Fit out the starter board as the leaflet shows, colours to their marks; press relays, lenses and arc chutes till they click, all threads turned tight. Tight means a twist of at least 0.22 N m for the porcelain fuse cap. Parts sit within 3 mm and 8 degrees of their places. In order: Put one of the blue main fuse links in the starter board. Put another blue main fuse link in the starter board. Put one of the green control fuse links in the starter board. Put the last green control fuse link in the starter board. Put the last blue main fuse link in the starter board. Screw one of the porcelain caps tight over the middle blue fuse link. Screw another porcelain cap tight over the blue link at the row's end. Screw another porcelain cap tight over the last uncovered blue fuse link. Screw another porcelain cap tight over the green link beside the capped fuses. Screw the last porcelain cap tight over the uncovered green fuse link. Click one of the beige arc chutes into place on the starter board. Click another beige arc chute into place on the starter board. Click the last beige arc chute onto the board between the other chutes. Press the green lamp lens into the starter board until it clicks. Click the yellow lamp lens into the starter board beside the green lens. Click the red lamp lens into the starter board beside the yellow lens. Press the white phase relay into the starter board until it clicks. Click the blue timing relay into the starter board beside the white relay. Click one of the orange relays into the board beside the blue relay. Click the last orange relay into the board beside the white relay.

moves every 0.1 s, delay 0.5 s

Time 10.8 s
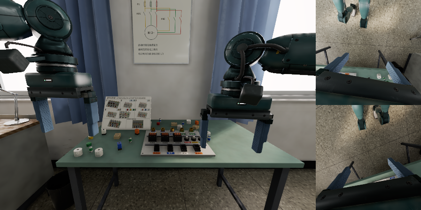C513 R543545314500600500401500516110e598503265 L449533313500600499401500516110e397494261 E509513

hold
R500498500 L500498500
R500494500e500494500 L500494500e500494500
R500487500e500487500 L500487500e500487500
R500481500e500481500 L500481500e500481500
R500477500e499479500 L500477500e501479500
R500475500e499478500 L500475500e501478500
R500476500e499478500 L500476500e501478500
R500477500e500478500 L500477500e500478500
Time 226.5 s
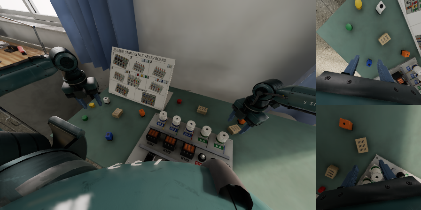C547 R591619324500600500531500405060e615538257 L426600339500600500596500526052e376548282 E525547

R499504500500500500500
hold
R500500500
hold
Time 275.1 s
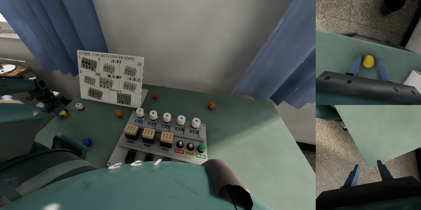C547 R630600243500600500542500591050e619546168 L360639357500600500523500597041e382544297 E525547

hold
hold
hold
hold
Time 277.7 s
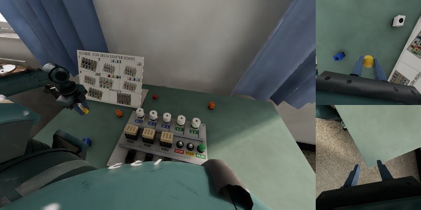C547 R630600243500600500542500591050e619546168 L411615342499600501523499597028e374544277 E525547

L564500482
L563500482499500500500e538494554
L563499482e546493554
L562499482e553494549
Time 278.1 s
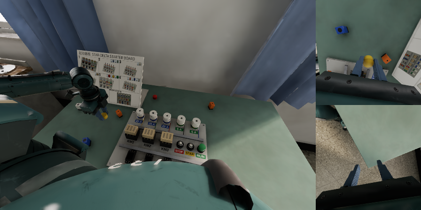C547 R630600243500600500542500591050e619546168 L438615334499600501524499597028e378542288 E525547

L562500482e560497545
L562500482e564499539
L563500482e568502533
L563500482e570503524
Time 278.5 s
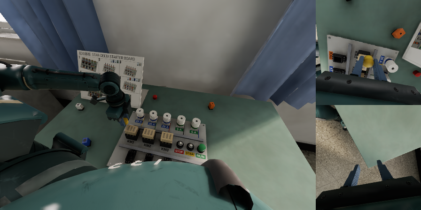C547 R630600243500600500542500591050e619547168 L464616326499600500524500597028e391541309 E525547

L564500483e570503518
L562500483e569503510
L563500483
L559503484
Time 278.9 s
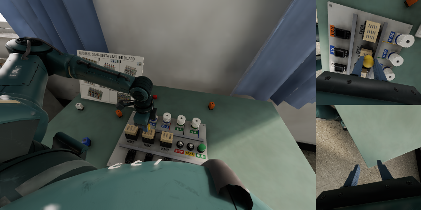C547 R630600243500600500542500591050e619546168 L490615319499600500524500597028e415539328 E525547

L551507486
L537516490
L522524495500500500500
L509524499
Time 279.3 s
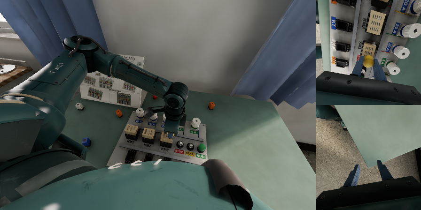C547 R630600243500600500542500591050e619547168 L517615311500600500524500597028e445540336 E525547

L503517500
L500508501
hold
hold
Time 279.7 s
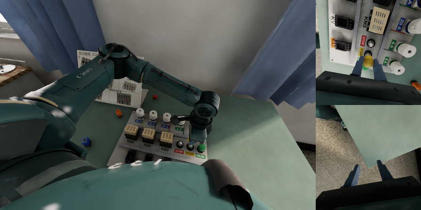C547 R630600243500600500542500591050e619546168 L536620305500600500524500597028e467544334 E525547

hold
hold
L500500500
hold
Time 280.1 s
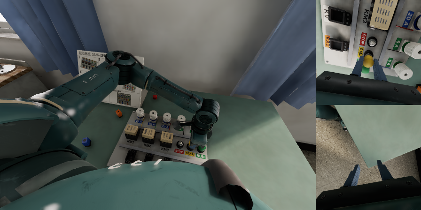C547 R630600243500600500542500591050e619546168 L537626305500600500523500597028e470549333 E525547

hold
hold
hold
L500500501
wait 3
L500505500
L500510500
L500513500
L500512500e502503499
L500510500
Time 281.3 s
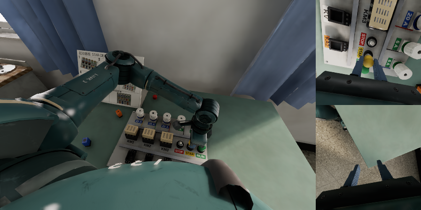C547 R630600243500600500542500591050e619546168 L537626305500600500524500597028e470549333 E525547

L500506501
L500504501
hold
hold
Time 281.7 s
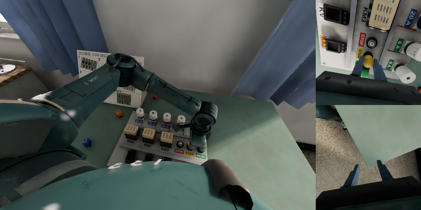C547 R630600243500600500542500591050e619546168 L537630305500600500524500597028e471551333 E525547

L500504501
L500507501
L500509501
L500510501
hold
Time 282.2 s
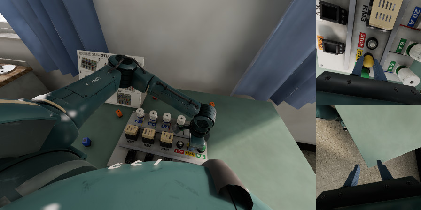C547 R630600243500600500542500591050e619546168 L537632305500600500524500597028e471552332 E525547

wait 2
L500505501
L500501501
L500499501
L500498501
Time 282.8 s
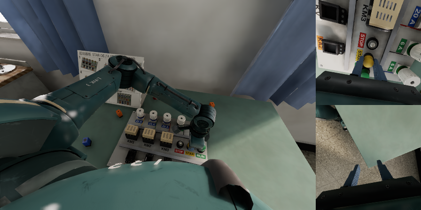C547 R630600243500600500542500591050e619546169 L538633306500600500524500597028e472552333 E525547

hold
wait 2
L500499501500499500513
hold
hold
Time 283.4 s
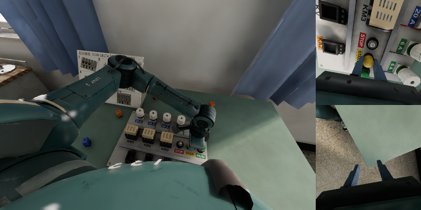C547 R630600243500600500542500591050e619547168 L537633305500600500524500597028e471552332 E525547

hold
hold
L500501500
hold
hold
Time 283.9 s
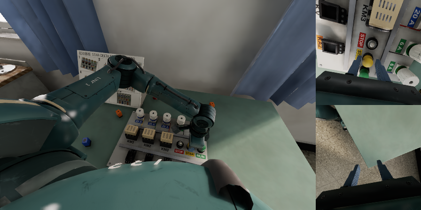C547 R630600243500600500542500591050e619546168 L537633305500600500523500597041e471552332 E525547

hold
L500489499
L499478501
L497470507500495499500
L492469515500487498510
L486478530500475497500e471486507
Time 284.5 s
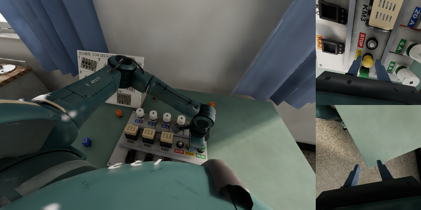C547 R630600243500600500542500591050e619546168 L537633306500600500523500597041e471552332 E525547

L480489543499465496500e463493506
L476497553500457494500e458499504
L474499559502453494500e456499502
L472500562503451494500e461501499
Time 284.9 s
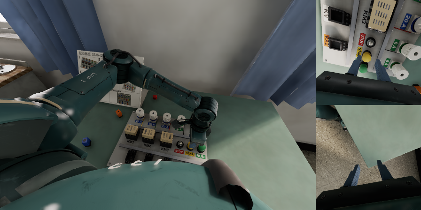C547 R630600243500600500542500591050e619546168 L536623307501600500518500598041e469548333 E525547

Re500501500 L471499563503451494500e467500498
L470500562504451495500
L470500562505451497500
L470498562506451498500
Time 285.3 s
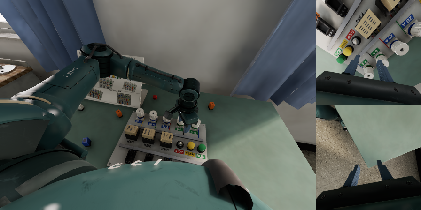C547 R630600243500600500542500591050e619546168 L528619326507600503466500594051e454545336 E525547

L469499562507451499500e499499500
L470499559506453500500
L472499555506456500500
L475504547505461501500
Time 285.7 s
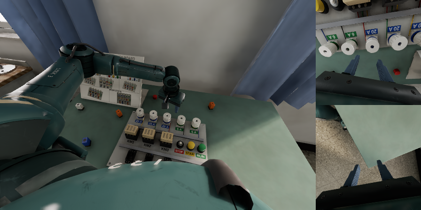C547 R630600243500600500542500591050e619547168 L516619352508599514413500549051e440545335 E525547

L479509540504467501500
L485517527503477502500
L491524516502487501500
L497523508501494501500
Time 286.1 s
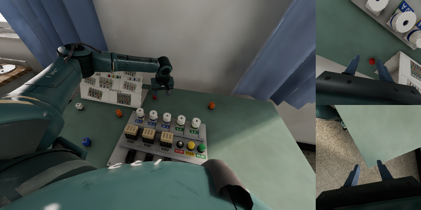C547 R630600243500600500543500591050e619547168 L503619377495597524402500482051e438545335 E525547

L499517503e508506499
L501509500
hold
hold
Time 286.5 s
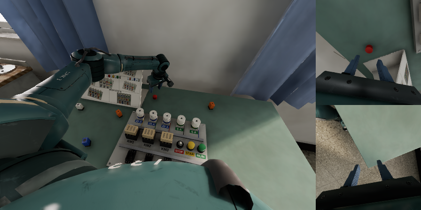C547 R630600243500600500542500591050e619547168 L495624392482595524418500443051e445549336 E525547

hold
hold
L500506500501500500490
L500513500
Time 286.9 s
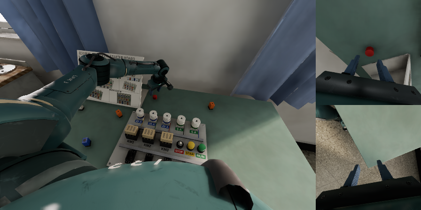C547 R630600243500600500542500591050e619547168 L495630393481595524420499440051e449552335 E525547

L500519499
L500519499
L500516499
L500511500
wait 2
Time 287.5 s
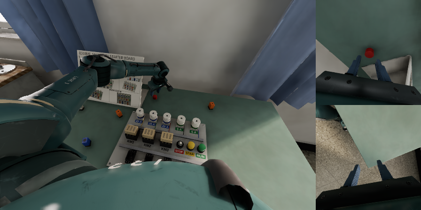C547 R630600243500600500542500591050e619547168 L495632393481595525420500440041e450554335 E525547

hold
L500500500500500500460
hold
hold
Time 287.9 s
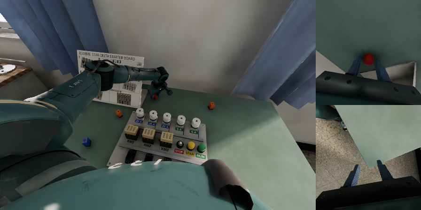C547 R630600243500600500542500591050e619547168 L495639393481595525420500440041e451557334 E525547

hold
hold
hold
hold
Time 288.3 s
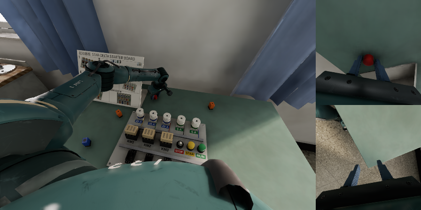C547 R630600243500600500542500591050e619547168 L495639393481595525420500440033e451558334 E525547

hold
L500490500
L500479500
L500464500
L500456498499501500500e487475503
L502455494499505500500e486474503
L505463486500511500500e482477501
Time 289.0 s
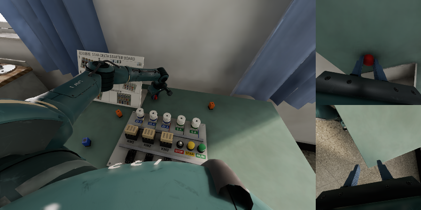C547 R630600243500600500542500591050e619547168 L495639393481595525420500440028e451558334 E525547

L510476474500522500500
L515487462500533500500
L520497450500543501500
L524500444500548501500e478495496
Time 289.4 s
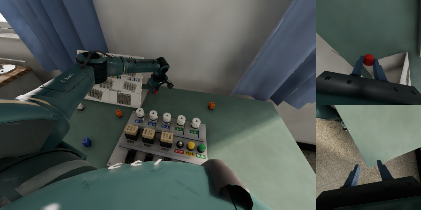C547 R630600243500600500542500591050e619547168 L495624393482595525419500441028e447551335 E525547

L525501440500550501500e482496496
L525500439499551500500e487495497
L525501438499551500500
L525502437500552500500
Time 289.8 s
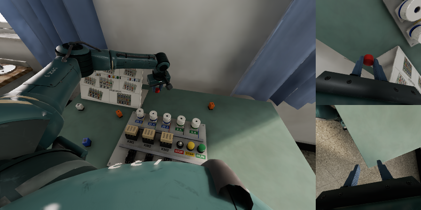C547 R630601243500600500542500591050e619547168 L500615380492595530403500475028e438544335 E525547

L524501437500551500500
L523501438500550501500e510498503
L522500442500547501500e516495505
L520501446500544500500
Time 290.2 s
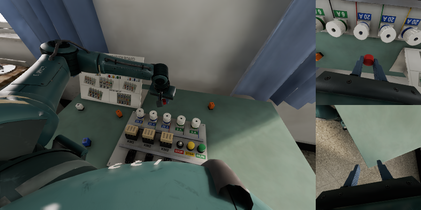C547 R630600243500600500542500591050e619546168 L510615356514595528411500545028e430542334 E525547

L516505453499538500500
L512510461499531500500
L508517473500522500500
L505522483500514500500
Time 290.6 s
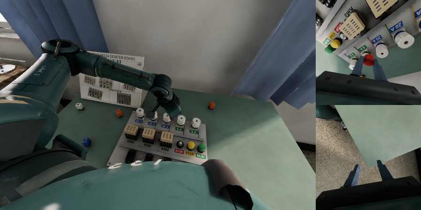C547 R630600243500600500542500591050e619546168 L519614330529595512464499593028e431542334 E525547

L503521492500507500500
L501516497
L500508500
hold
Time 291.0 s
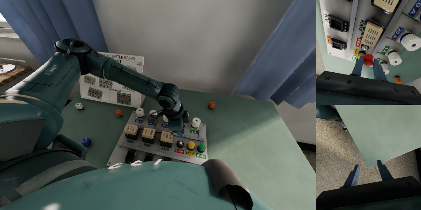C547 R630599243500600500542500591050e619547168 L526617311531595495514500599028e439542335 E525547

hold
hold
L500500500
hold
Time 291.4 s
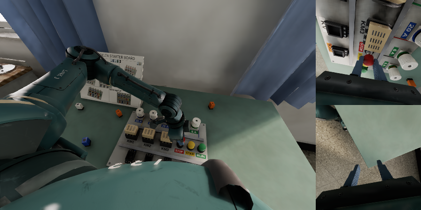C547 R630599243500600500542500591050e619547168 L526624308530595493523500597028e442547336 E525547

hold
L500505500
L499511500
L499513500e502503500
L500512500
L500510501
L500508500
hold
